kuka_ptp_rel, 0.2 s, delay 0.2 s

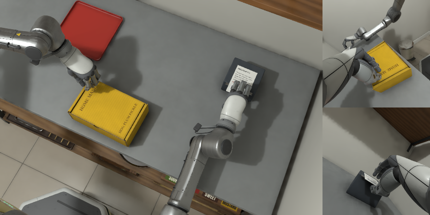R joints 18 34 -6 75 -10 -5 45, 782 -484 86, 78 -1 -63, 63 -2 78, 30, tips 15 28 134, 25 74 135, 7 74 136, -12 75 131. L joints 75 45 -74 105 103 -50 -25, 573 -3 122, -9 -3 -100, 5 100 -4, 4, tips 17 -41 134, 25 -61 135, 6 -60 135, -11 -61 132. Torso joints 749. Base. Camera 202 -469 1253, 33 16 -93, 42 -91 -1

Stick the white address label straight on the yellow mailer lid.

R: PTP_REL {A1 0.11, A2 0.08, A3 -0.08, A4 0.02, A5 0.06, A6 -0.11, A7 0.05}
R: GRIP(19.5)
R: SET_thumb({thumb_x -0.3, thumb_y 1.0, thumb_z 0.0})
R: SET_index({index_x 0.0, index_y -2.3, index_z 0.0})
R: SET_middle({middle_x 0.0, middle_y -2.4, middle_z 0.2})
R: SET_ring({ring_x 0.0, ring_y -2.9, ring_z 0.0})
L: GRIP(3.8)
